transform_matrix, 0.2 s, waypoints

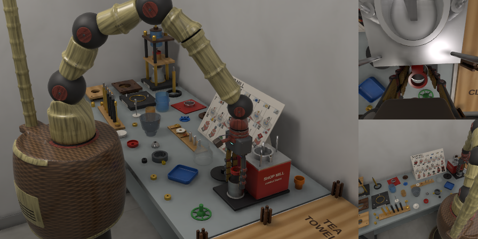R 351 -501 76, 0 1 -100, -35 -94 -1, 53. Camera -686 -1222 907, 65 62 -43, 69 -73 -2
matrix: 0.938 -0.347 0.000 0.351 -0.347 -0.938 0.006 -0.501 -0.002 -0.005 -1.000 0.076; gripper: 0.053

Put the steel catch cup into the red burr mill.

matrix: 0.938 -0.347 0.000 0.351 -0.347 -0.938 0.005 -0.501 -0.002 -0.005 -1.000 0.073; gripper: 0.046
